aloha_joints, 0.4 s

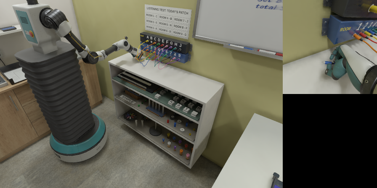R joints 21 13 75 -9 -53 67, 597 -374 874, 40 21 -89, 56 -82 5, 7, tips 17 31 106, 18 63 108, 7 43 74, -10 40 66, -21 39 59. Torso joints 413. Base. Camera -637 -1296 1549, 66 48 -58, 57 -82 -3
[0.360, 0.223, 1.318, -0.161, -0.931, 1.168, 0.07, 0.017, 0.031, 0.106, 0.018, 0.063, 0.108, 0.007, 0.043, 0.074, -0.010, 0.040, 0.066, -0.021, 0.039, 0.059, 0.413, 0.000, 0.000, 0.000]

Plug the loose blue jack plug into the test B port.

[0.360, 0.247, 1.276, -0.058, -0.856, 1.049, 0.07, 0.017, 0.032, 0.106, 0.018, 0.062, 0.107, 0.006, 0.044, 0.074, -0.010, 0.040, 0.066, -0.022, 0.039, 0.059, 0.413, 0.000, 0.000, 0.000]
